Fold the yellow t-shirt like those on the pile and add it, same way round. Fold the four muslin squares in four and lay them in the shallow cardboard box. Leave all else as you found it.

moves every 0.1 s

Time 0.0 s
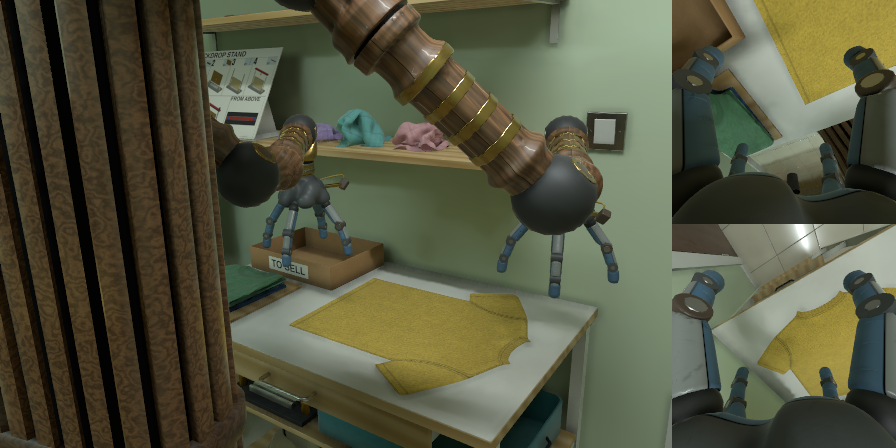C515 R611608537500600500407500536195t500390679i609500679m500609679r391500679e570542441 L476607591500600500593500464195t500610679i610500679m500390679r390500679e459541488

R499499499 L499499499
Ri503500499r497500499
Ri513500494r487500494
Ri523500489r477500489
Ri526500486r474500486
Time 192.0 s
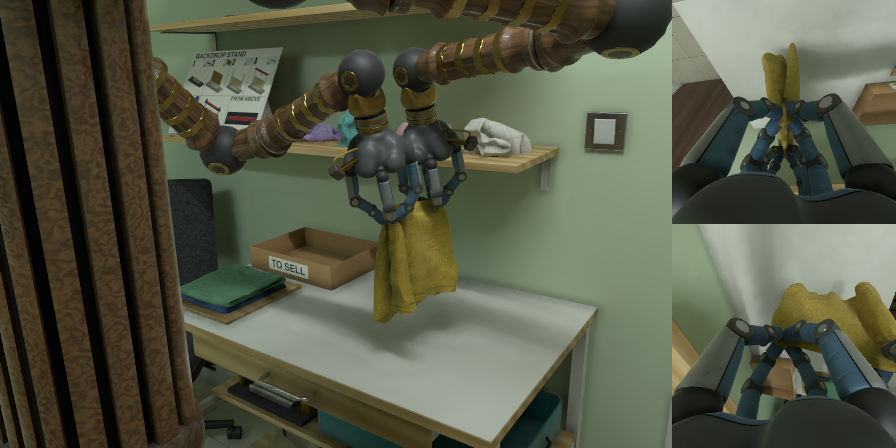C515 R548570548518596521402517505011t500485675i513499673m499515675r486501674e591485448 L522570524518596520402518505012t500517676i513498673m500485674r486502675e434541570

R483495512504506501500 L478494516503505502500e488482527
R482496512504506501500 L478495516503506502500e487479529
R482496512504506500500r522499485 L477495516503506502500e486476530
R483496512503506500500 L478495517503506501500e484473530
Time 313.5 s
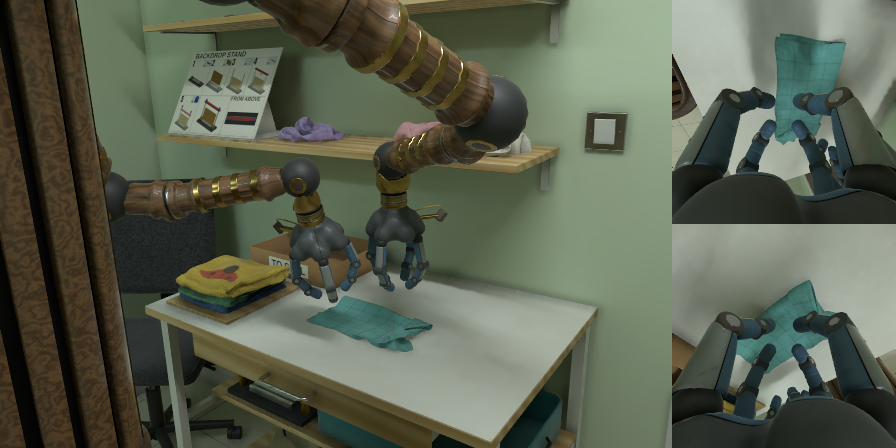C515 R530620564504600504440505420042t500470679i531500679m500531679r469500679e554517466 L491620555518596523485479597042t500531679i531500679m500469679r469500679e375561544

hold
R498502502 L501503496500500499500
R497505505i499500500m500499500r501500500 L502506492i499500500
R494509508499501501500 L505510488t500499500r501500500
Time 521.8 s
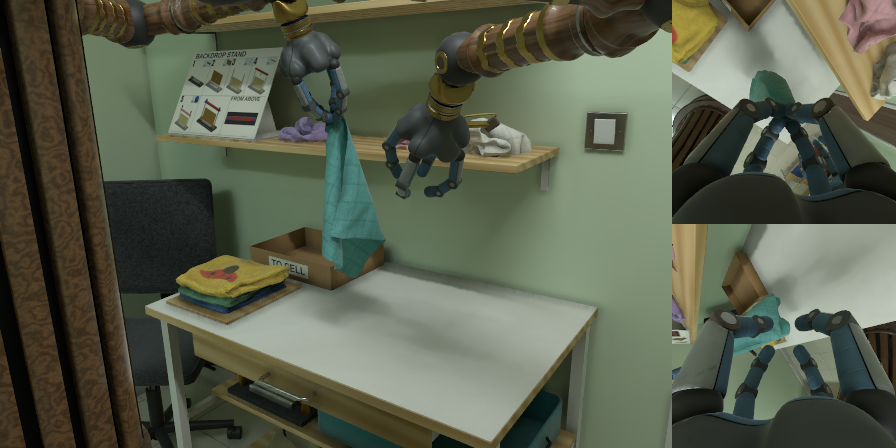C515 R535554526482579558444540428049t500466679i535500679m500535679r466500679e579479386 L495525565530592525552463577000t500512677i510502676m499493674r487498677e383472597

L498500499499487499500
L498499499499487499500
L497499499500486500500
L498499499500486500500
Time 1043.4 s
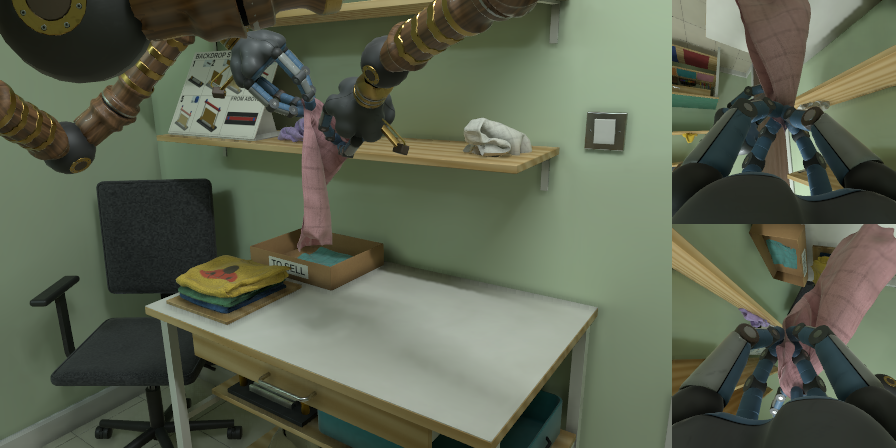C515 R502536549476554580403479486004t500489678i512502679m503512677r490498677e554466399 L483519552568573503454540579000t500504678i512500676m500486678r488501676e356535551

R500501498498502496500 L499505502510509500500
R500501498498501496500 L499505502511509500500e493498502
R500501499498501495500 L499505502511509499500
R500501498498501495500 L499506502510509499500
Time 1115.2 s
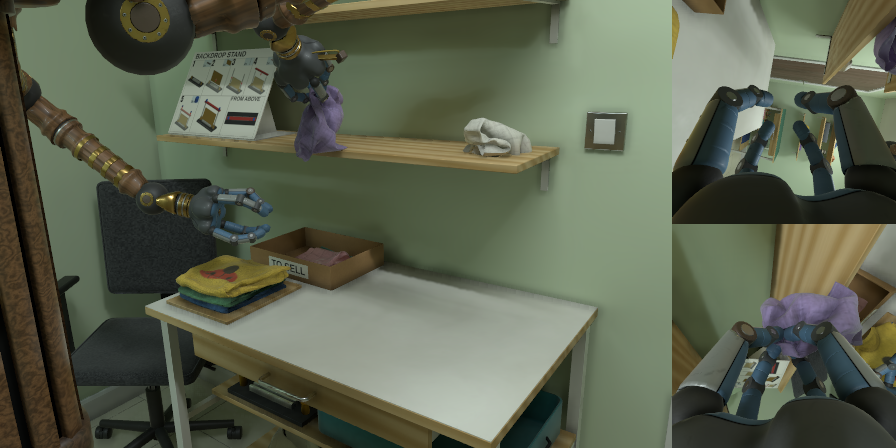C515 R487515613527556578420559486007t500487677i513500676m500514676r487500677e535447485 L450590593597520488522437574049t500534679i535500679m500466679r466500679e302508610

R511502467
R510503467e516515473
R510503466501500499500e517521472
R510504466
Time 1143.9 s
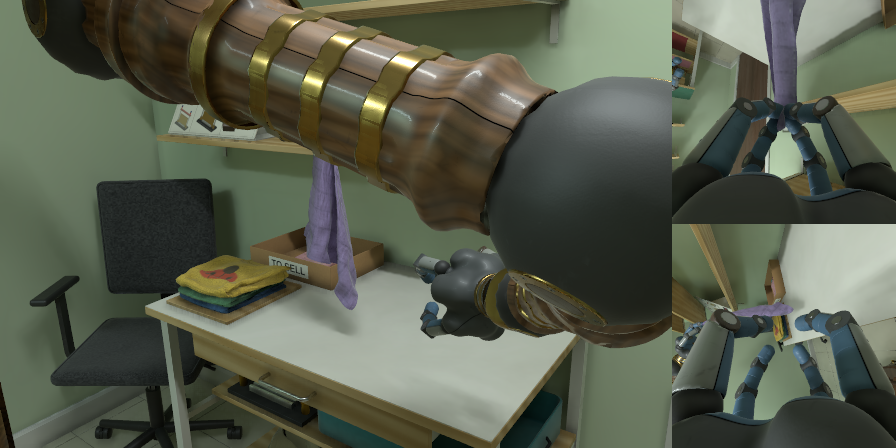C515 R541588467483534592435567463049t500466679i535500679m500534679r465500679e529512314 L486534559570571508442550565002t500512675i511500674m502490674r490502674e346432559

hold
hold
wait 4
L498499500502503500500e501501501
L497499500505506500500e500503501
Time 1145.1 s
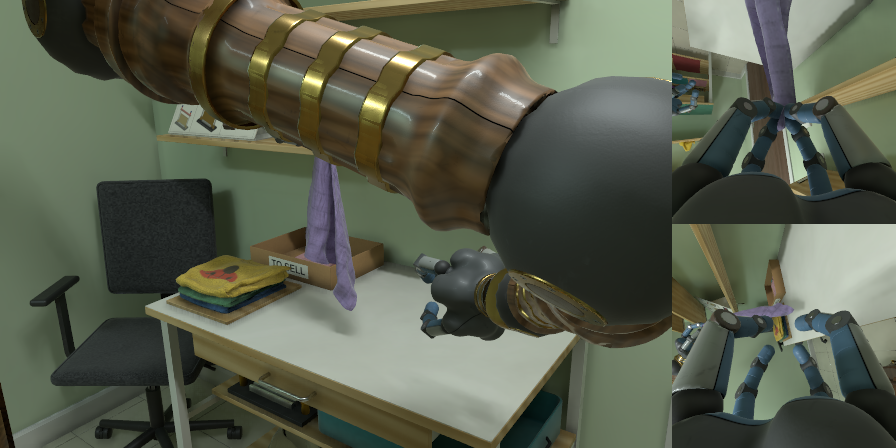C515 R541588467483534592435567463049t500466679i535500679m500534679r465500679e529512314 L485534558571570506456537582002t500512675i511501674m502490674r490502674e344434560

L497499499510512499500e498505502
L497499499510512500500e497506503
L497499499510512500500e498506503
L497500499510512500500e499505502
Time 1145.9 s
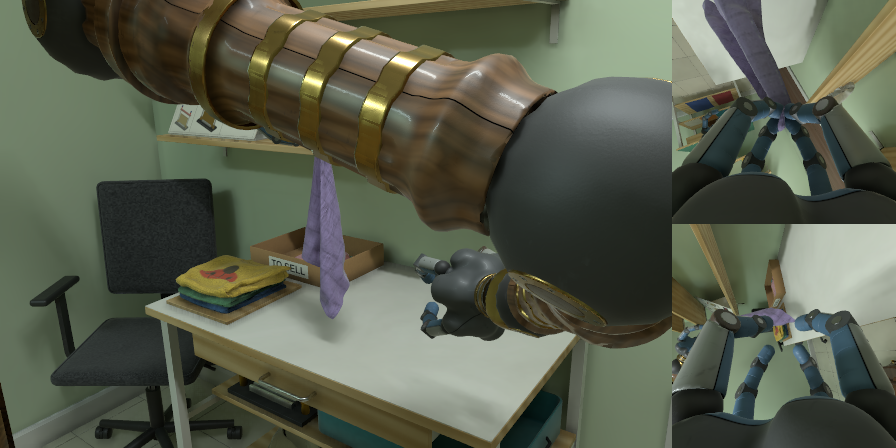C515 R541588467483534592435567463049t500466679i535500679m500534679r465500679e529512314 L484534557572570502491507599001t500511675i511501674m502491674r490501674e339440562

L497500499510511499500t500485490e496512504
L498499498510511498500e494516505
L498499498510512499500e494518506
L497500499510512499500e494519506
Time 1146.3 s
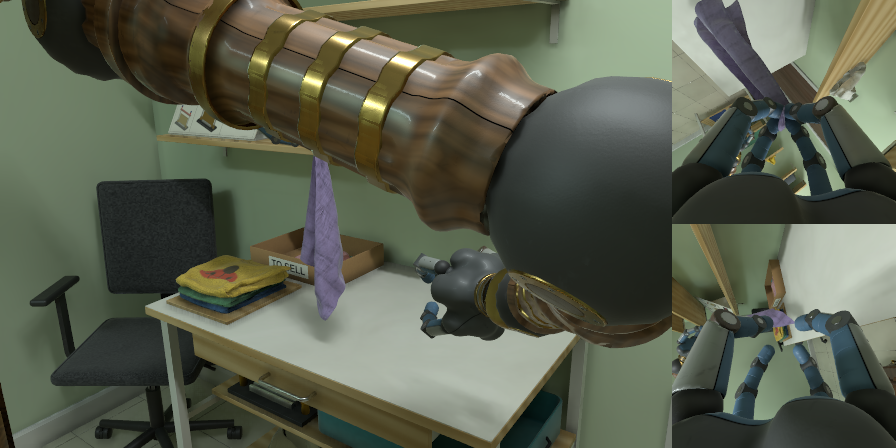C515 R541588467483534592435567463049t500466679i535500679m500534679r465500679e529512314 L484534557572569499509491599001t500511675i511501674m502491674r490501674e336446564

L497500499511512498500e494518505
L497499498511511498500e496512503
L497499498510511498500
L497499498510512499500
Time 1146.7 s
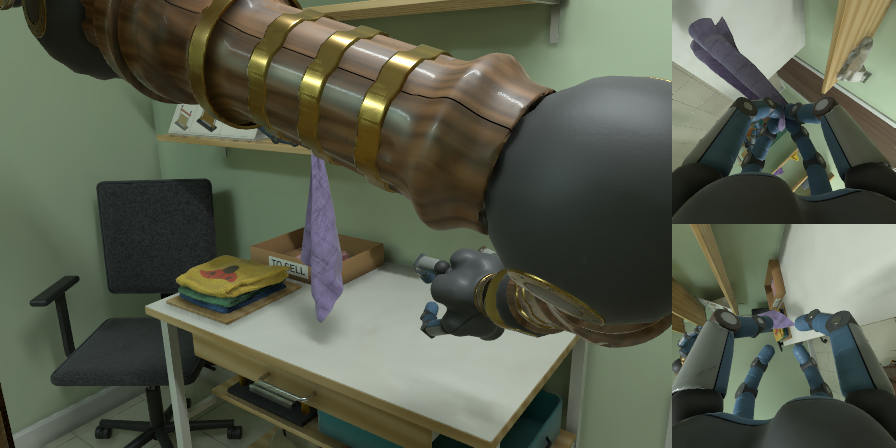C515 R541588467483534592435567463049t500466679i535500679m500534679r465500679e529512314 L483534556574568497526475593001t500511675i511501674m502491674r490501674e334450565

L497500498510512499500
L498500498510512498500
L498499499511511498500
L497499499511511499500
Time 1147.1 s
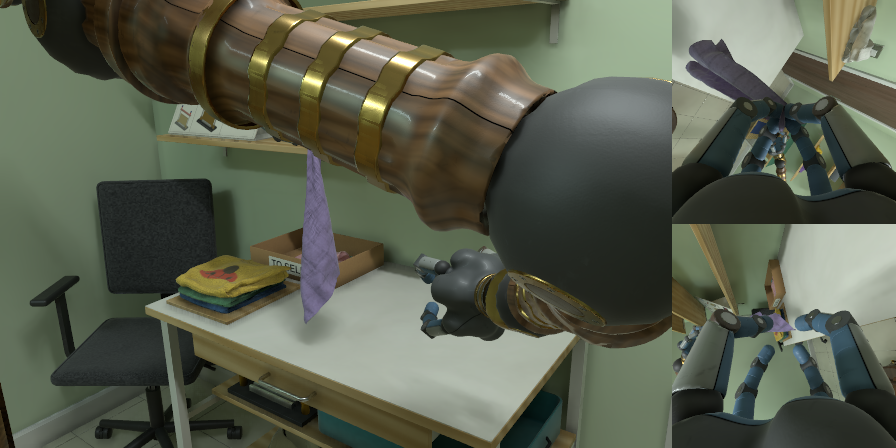C515 R541588467483534592435567463049t500466679i535500679m500534679r465500679e529512314 L483534556574567495542460582001t500511675i511501674m502491674r490501674e333449565

L497499498509511499500
L497499498508509499500
L497500499506506499500
L498500499504505499500e501502501
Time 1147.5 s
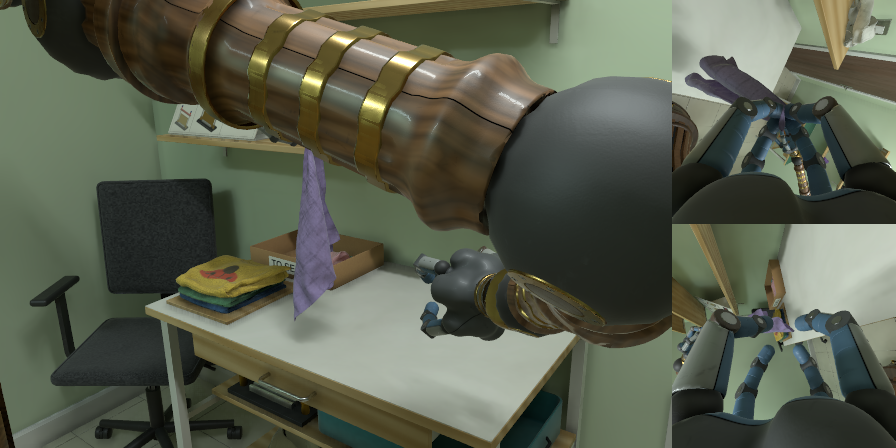C515 R541588467483534592435567463049t500466679i535500679m500534679r465500679e529512314 L483534555574567493551451571001t500511675i511501674m502491674r490500674e333450565

hold
hold
hold
hold
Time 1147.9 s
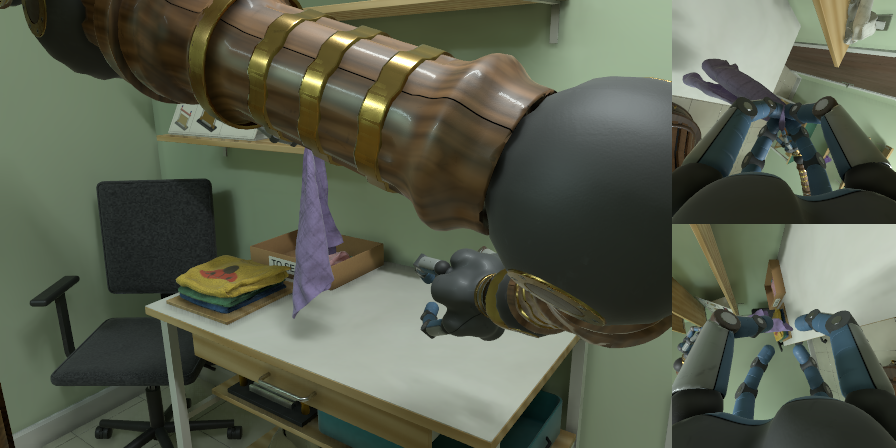C515 R541588467483534592435567463049t500466679i535500679m500534679r465500679e529512314 L483534555574567493552450570001t500511675i511501674m502491674r490500674e333450565

hold
hold
hold
hold
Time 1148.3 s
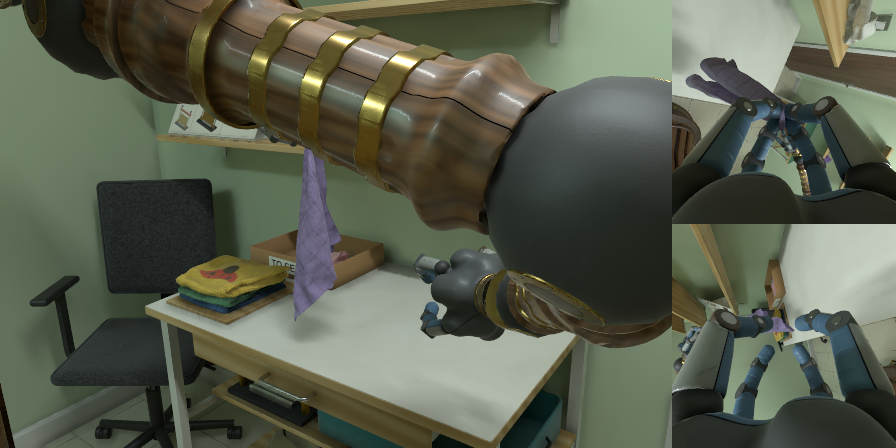C515 R541588467483534592435567463049t500466679i535500679m500534679r465500679e529512314 L483534555574567493552450570001t500511675i511501674m502491674r490500674e333450565

hold
hold
hold
hold
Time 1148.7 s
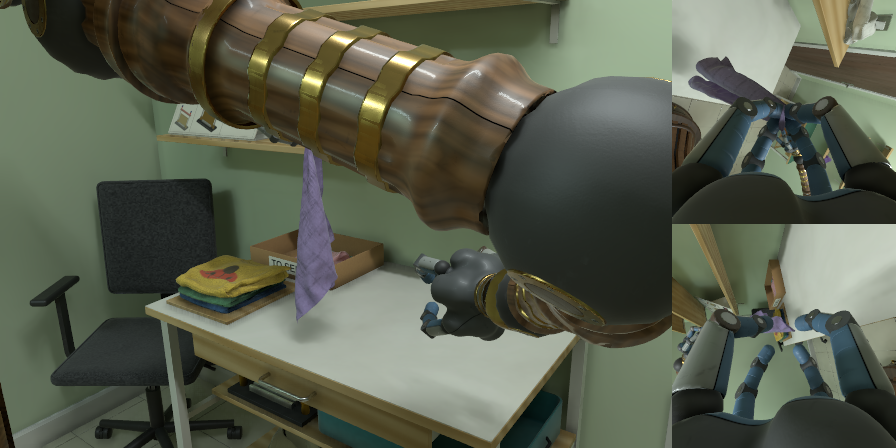C515 R541588467483534592435567463049t500466679i535500679m500534679r465500679e529512314 L483534555574567493551450570001t500511675i511501674m502491674r490500674e333450565

hold
hold
hold
hold
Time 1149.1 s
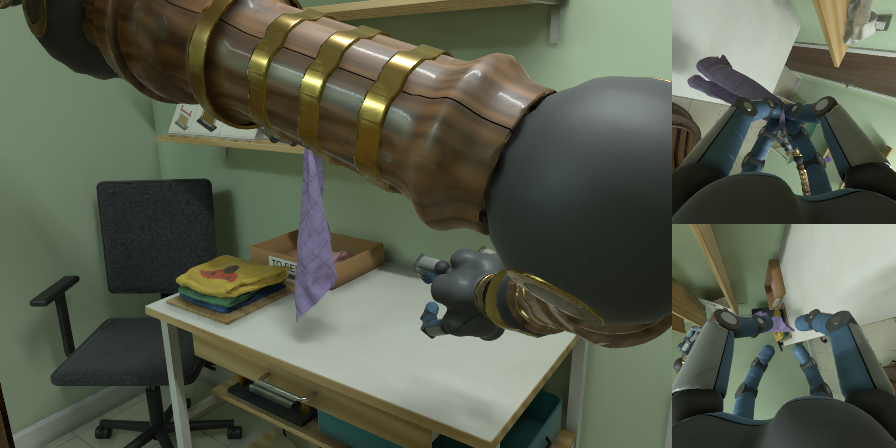C515 R541588467483534592435567463049t500466679i535500679m500534679r465500679e529512314 L483534555574567493551450570001t500511675i511501674m502491674r490500674e333450565

hold
hold
hold
hold
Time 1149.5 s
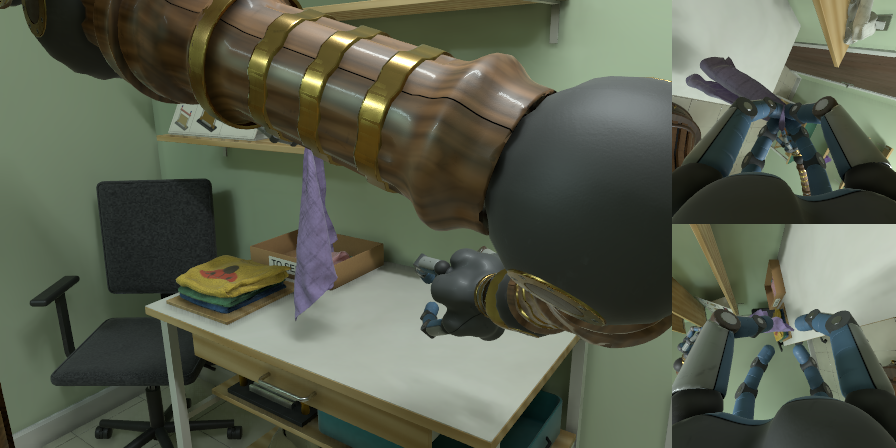C515 R541588467483534592435567463049t500466679i535500679m500534679r465500679e529512314 L483534555574567493551450570001t500511675i511501674m502491674r490500674e333450565

hold
hold
hold
hold
hold
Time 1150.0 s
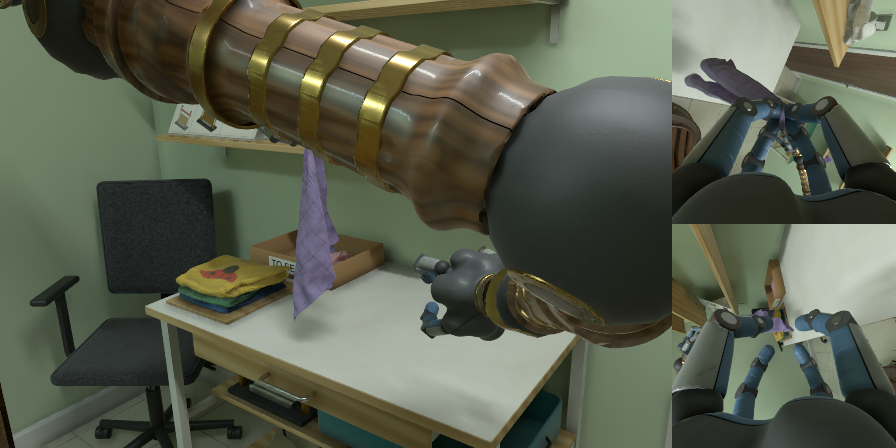C515 R541588467483534592435567463049t500466679i535500679m500534679r465500679e529512314 L483534555574567493551450570001t500511675i511501674m502491674r490500674e333450565

L498499500503501499500e500505501
L499499500507503498500e499509502
L499499500510504497500e496515504
L499498501512504497500
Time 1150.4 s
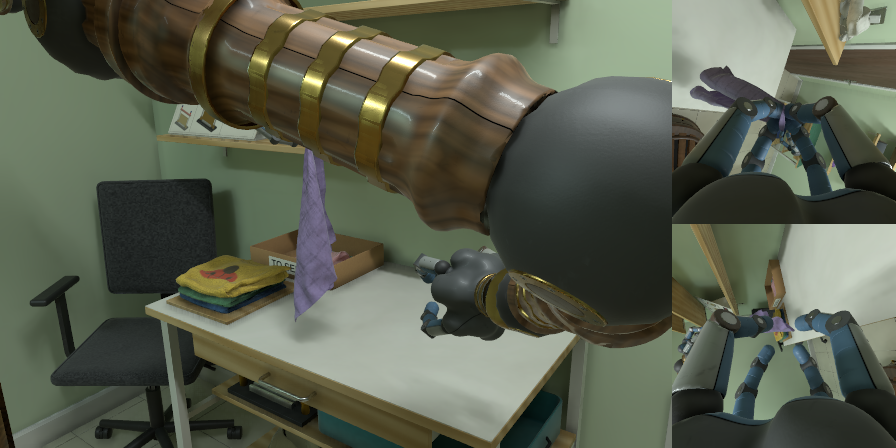C515 R541588467483534592435567463049t500466679i535500679m500534679r465500679e529512314 L483534556576565497553441561001t500511675i511501674m502491674r490500674e331453565

L499498501513505496500
L499499500514505496500
L499499501514505496500
L500498501513505496500
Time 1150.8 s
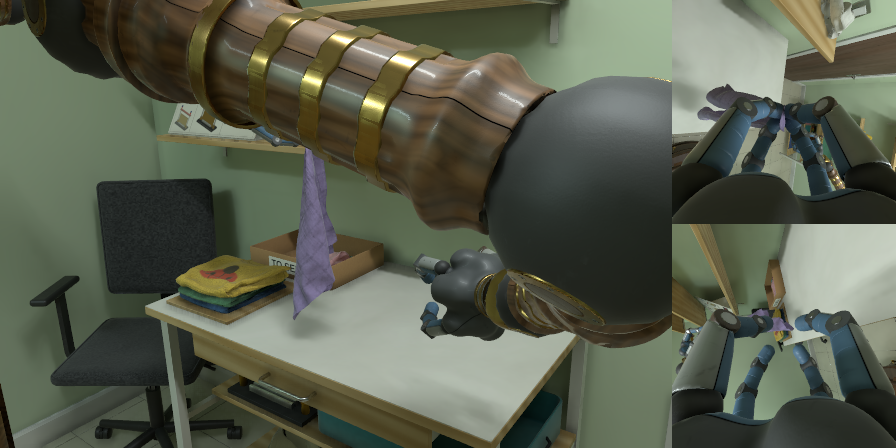C515 R541588467483534592435567463049t500466679i535500679m500534679r465500679e529512314 L484533556579561504554427543001t500511675i511501674m502491674r490500674e329458566

L499499501513505496500
L499499501514505496500
L499498501514505496500
L499498500513505496500
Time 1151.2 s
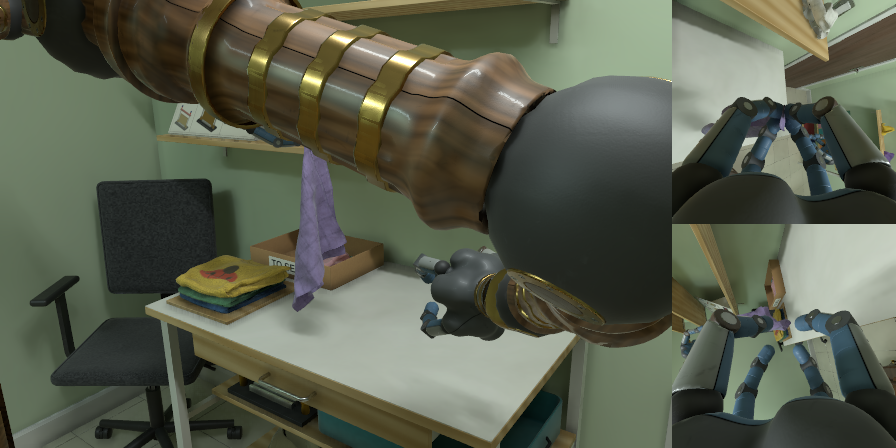C515 R541588467483534592435567463049t500466679i535500679m500534679r465500679e529512314 L484532557583555510552418522001t500511675i511501674m502491674r490500674e326466567

L499499500514505497500
L500499500514504499500
L500498500514503500500
L500498500515502500500
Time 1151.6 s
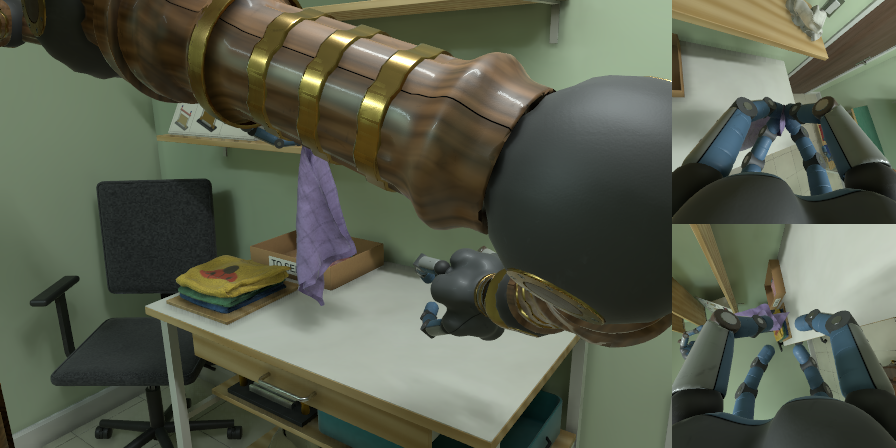C515 R541588467483534592435567463049t500466679i535500679m500534679r465500679e529512314 L485532558584552517552415500001t500511675i511501674m502491674r490500674e326470567

L499498500515502500500
L499498500515503500500
L499498501515503501500e507503501
L499498501515503501500
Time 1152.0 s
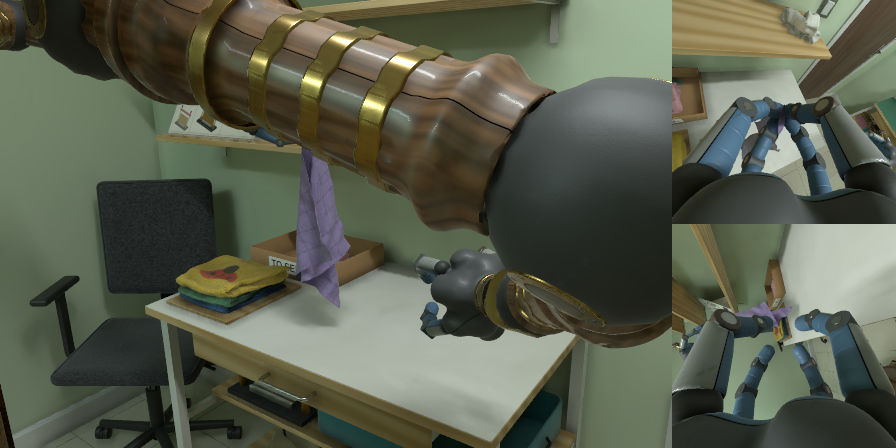C515 R541588467483534592435567463049t500466679i535500679m500534679r465500679e529512314 L485531558584548525553418478001t500511675i511501674m502491674r490500674e328472568

L499498500514503500500
L499498500514502500500
L499498500515502500500
L500498500515503501500
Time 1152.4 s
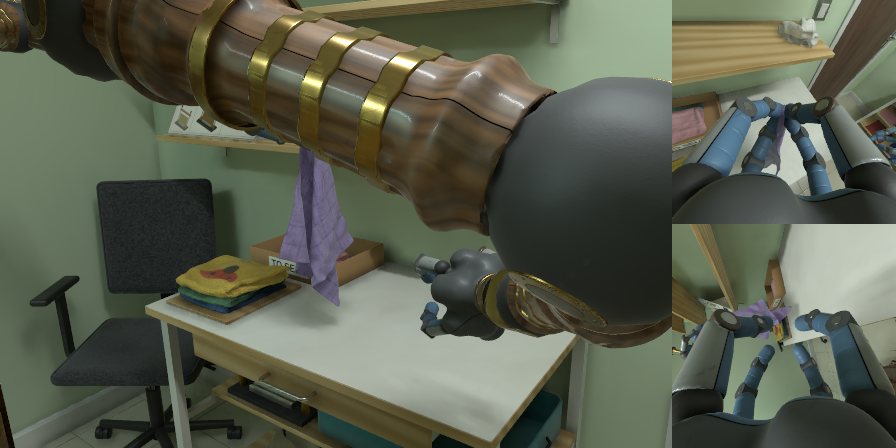C515 R541588467483534592435567463049t500466679i535500679m500534679r465500679e529512314 L485530559585542532552426458001t500511675i511501674m502491674r490500674e330473569

L499498500513503501500
L499498501511502500500
L499499501509501500500
L498499500506501500500
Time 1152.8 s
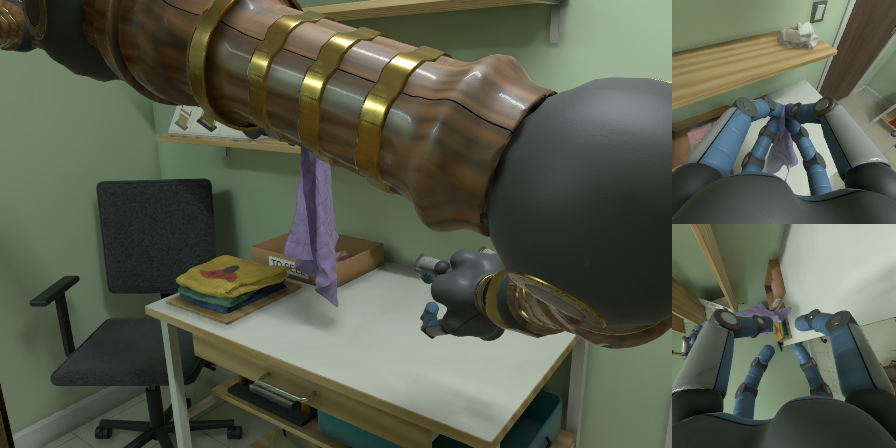C515 R541588467483534592435567463049t500466679i535500679m500534679r465500679e529512314 L486530559585538535552434446001t500511675i511501674m502491674r490500674e332472569

hold
hold
hold
hold
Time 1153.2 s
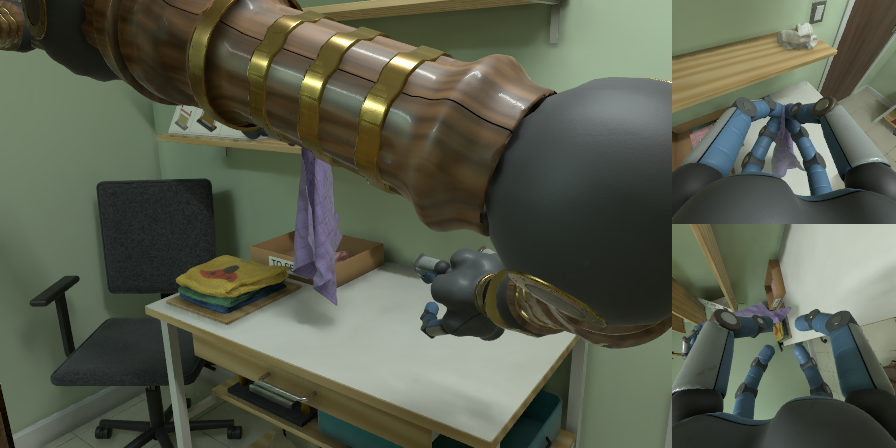C515 R541588467483534592435567463049t500466679i535500679m500534679r465500679e529512314 L486530559586538535552434445001t500511675i511501674m502491674r490500674e332472569

hold
hold
hold
hold
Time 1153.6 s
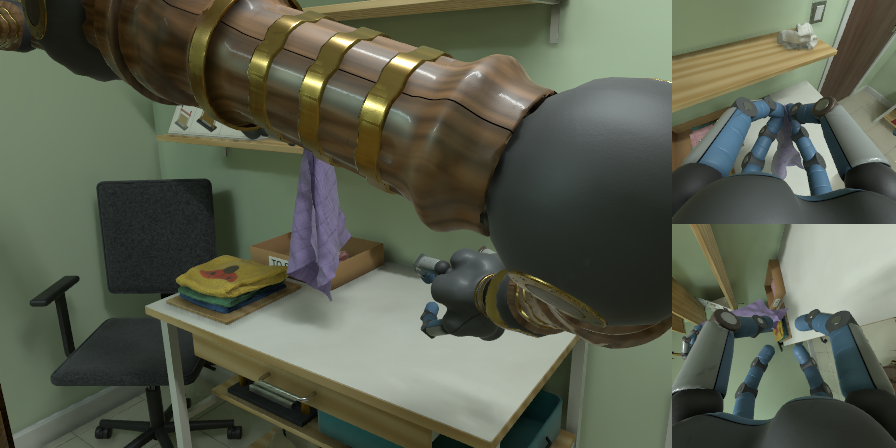C515 R541588467483534592435567463049t500466679i535500679m500534679r465500679e529512314 L486530559586538535552434445001t500511675i511501674m502491674r490500674e332472569

L498499500501500500500
hold
hold
hold
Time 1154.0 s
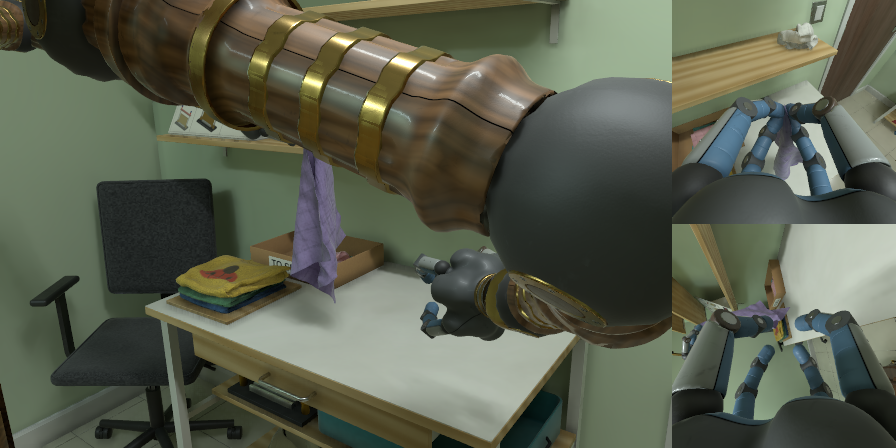C515 R541588467483534592435567463049t500466679i535500679m500534679r465500679e529512314 L486530559586537536552435445001t500511675i511501674m502491674r490500674e332472569

hold
hold
hold
hold
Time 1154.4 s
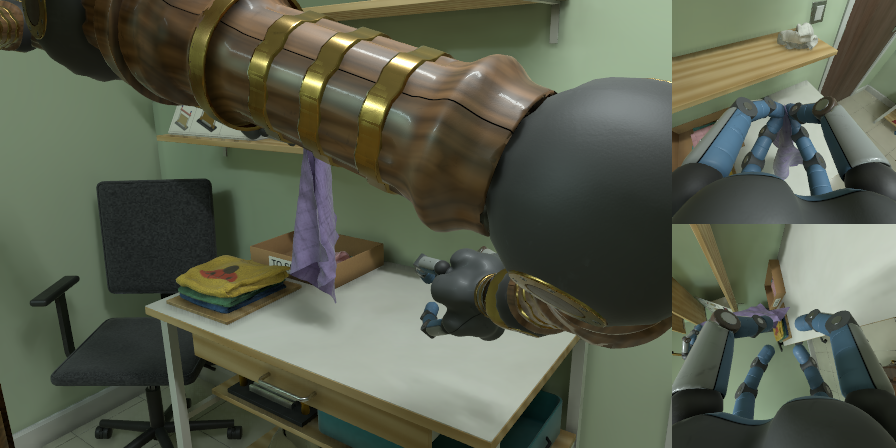C515 R541588467483534592435567463049t500466679i535500679m500534679r465500679e529512314 L486530559586537536552435445001t500511675i511501674m502491674r490500674e332472569

hold
hold
hold
hold
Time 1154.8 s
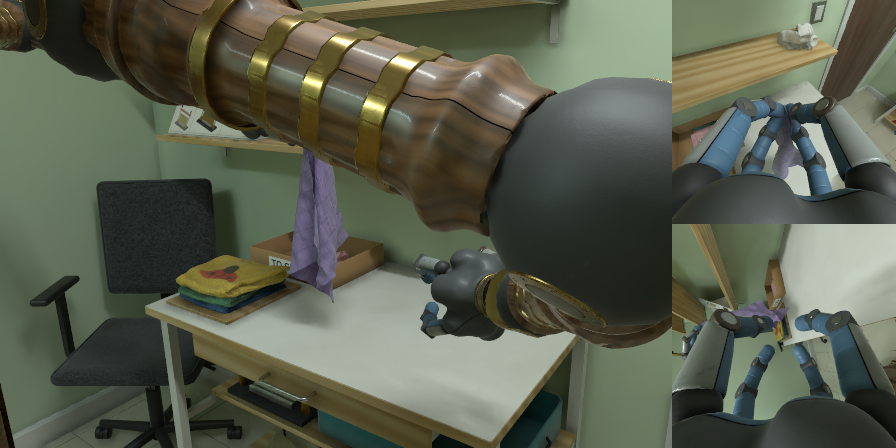C515 R541588467483534592435567463049t500466679i535500679m500534679r465500679e529512314 L486530559586537536552435445001t500511675i511501674m502491674r490500674e332472569

hold
hold
hold
hold
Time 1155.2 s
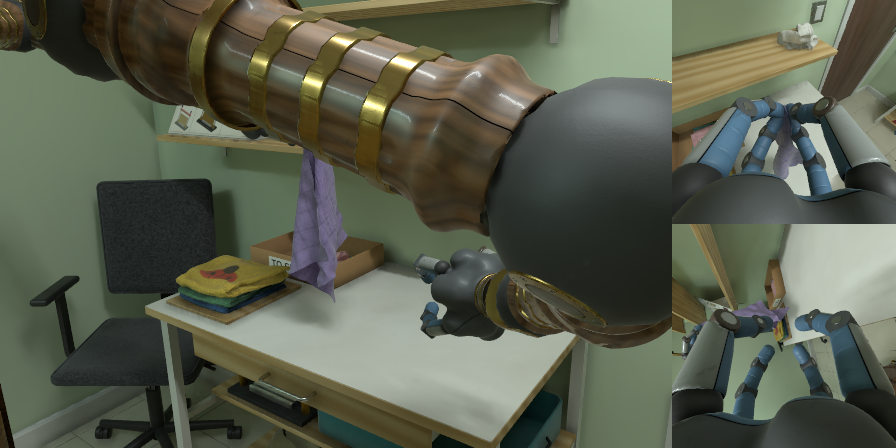C515 R541588467483534592435567463049t500466679i535500679m500534679r465500679e529512314 L486530559586537536552435445001t500511675i511501674m502491674r490500674e332472569

hold
hold
hold
hold
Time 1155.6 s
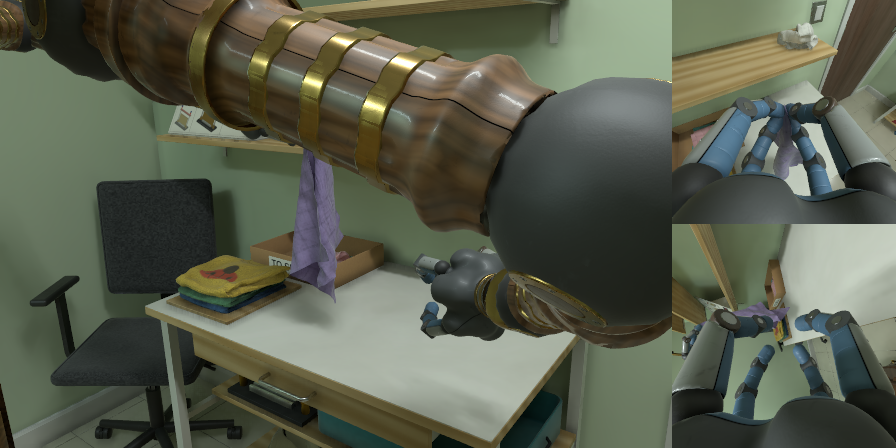C515 R541588467483534592435567463049t500466679i535500679m500534679r465500679e529512314 L486530559586537536552435445001t500511675i511501674m502491674r490500674e332472569

hold
hold
hold
hold
hold
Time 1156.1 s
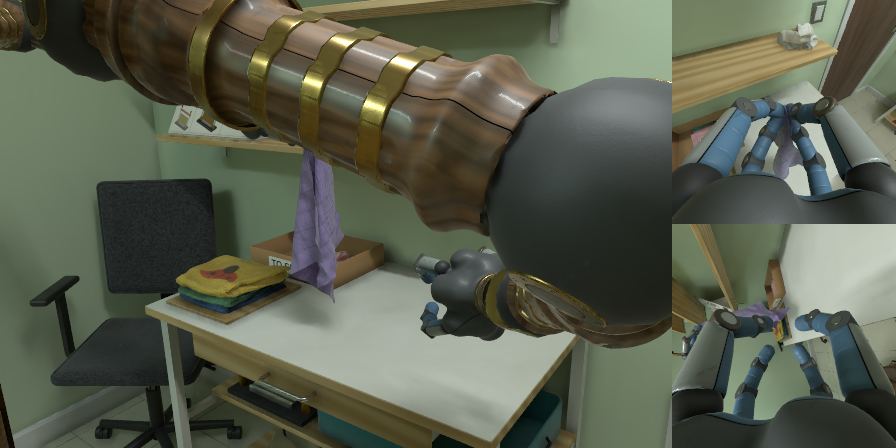C515 R541588467483534592435567463049t500466679i535500679m500534679r465500679e529512314 L486530559586537536552435445001t500511675i511501674m502491674r490500674e332472569

R495500503500501503500
R490501507501502507500
R486502511501503511500
R483503513501504513500
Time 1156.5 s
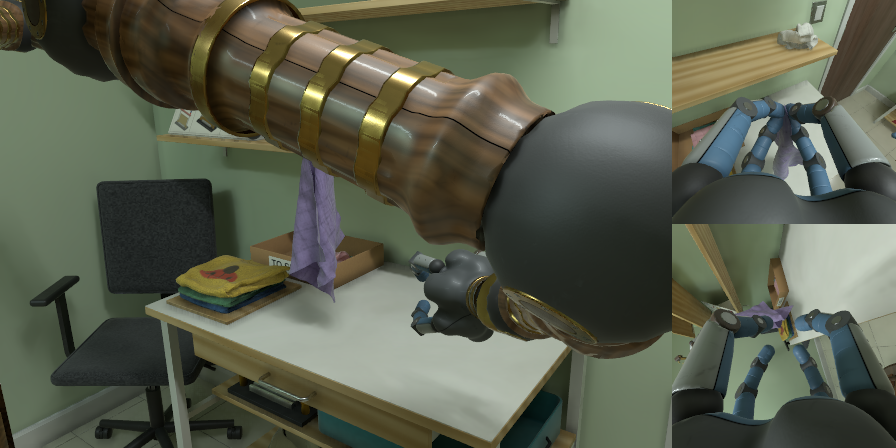C515 R537588470482532593428560465049t500465679i535500679m500534679r465500679e529515316 L486530559586537536552435445001t500511675i511501674m502491674r490500674e332472569

R481503515502504514500
R481503516502504515500
R482504515502504515500
R482504515502504514500
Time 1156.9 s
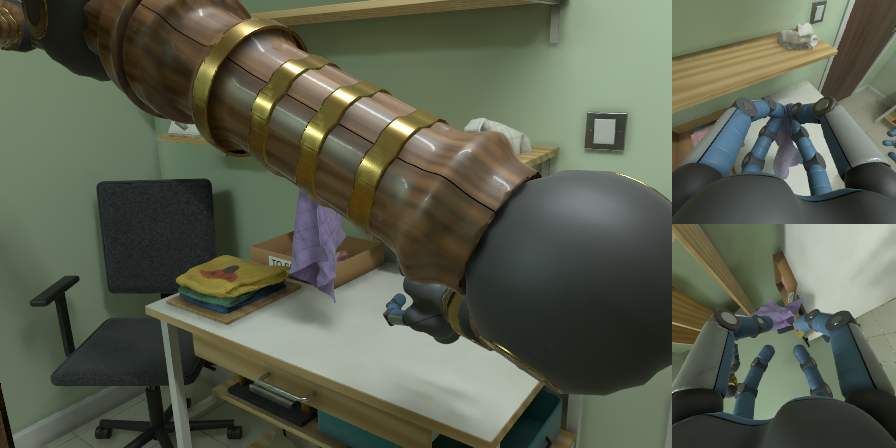C515 R529590477481525595414542472049t500465679i535500679m500534679r465500679e528524318 L486530559586537536552435445001t500511675i511501674m502491674r490500674e332472569

R482504516501504514500
R482503516501503515500
R482503516502504515500
R482504517502504514500
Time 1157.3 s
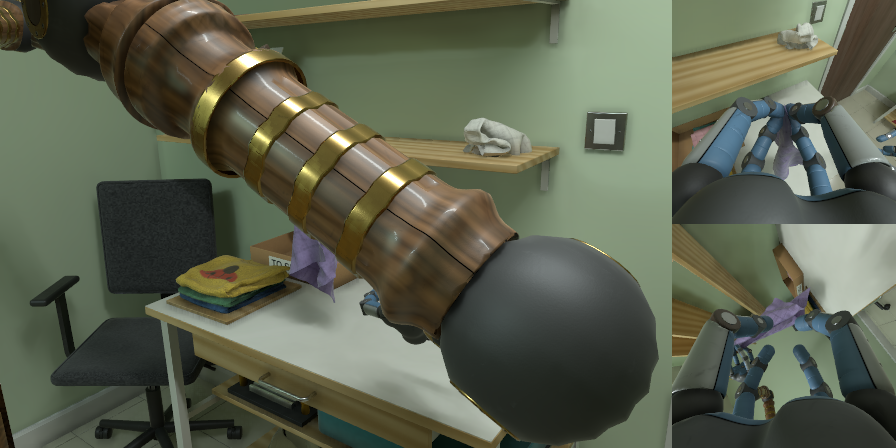C515 R522592484482519596405522478049t500465679i535500679m500534679r465500679e525534322 L486530559586537536552435445001t500511675i511501674m502491674r490500674e332472569

R482504517501504514500
R482504516501504515500
R482503516502503515500
R483504517502502515500
